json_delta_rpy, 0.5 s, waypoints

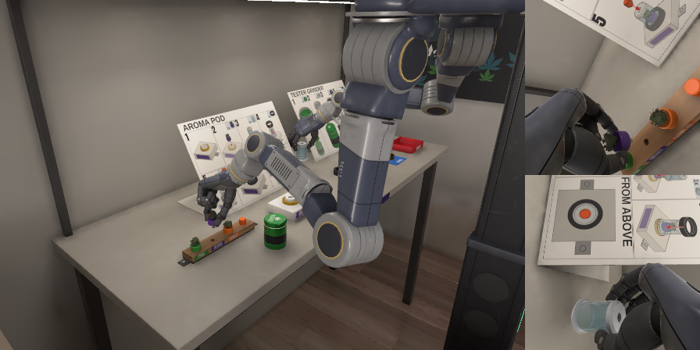R 615 -321 93, 39 -26 -89, 56 83 0, 36, tips 16 21 124, 21 72 126, 4 71 126, -12 65 122, -28 67 109. L 471 255 82, 2 41 -91, -100 4 0, 12, tips 15 -27 124, 16 -63 125, 7 -44 69, -9 -40 61, -21 -39 55. Base. Camera -186 794 550, 62 -69 -39, -75 -67 -1

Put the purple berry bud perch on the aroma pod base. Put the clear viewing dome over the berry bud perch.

{"right": {"position": {"x": -81.9, "y": 16.7, "z": 48.1}, "rotation": {"roll": 0.0, "pitch": 0.0, "yaw": 1.3}, "grip": 0.22, "thumb": {"thumb_x": 0.5, "thumb_y": 14.0, "thumb_z": -2.4}, "index": {"index_x": -0.3, "index_y": -9.9, "index_z": -2.0}, "middle": {"middle_x": 0.3, "middle_y": -5.3, "middle_z": -1.3}, "ring": {"ring_x": 0.0, "ring_y": -0.1, "ring_z": 0.0}, "little": {"little_x": 0.1, "little_y": -0.2, "little_z": 0.0}}, "left": {"position": {"x": -10.9, "y": -102.7, "z": 24.9}, "rotation": {"roll": 0.0, "pitch": 0.1, "yaw": -14.2}, "grip": 0.00, "thumb": {"thumb_x": 1.1, "thumb_y": -10.2, "thumb_z": -2.1}, "index": {"index_x": 0.9, "index_y": 9.9, "index_z": -2.9}, "middle": {"middle_x": 0.1, "middle_y": -0.1, "middle_z": -5.9}, "ring": {"ring_x": -0.2, "ring_y": -0.9, "ring_z": -4.4}, "little": {"little_x": -0.3, "little_y": -1.1, "little_z": -2.4}}, "base": {"forward": -0.1, "left": -0.1, "turn_left": 0.0}}
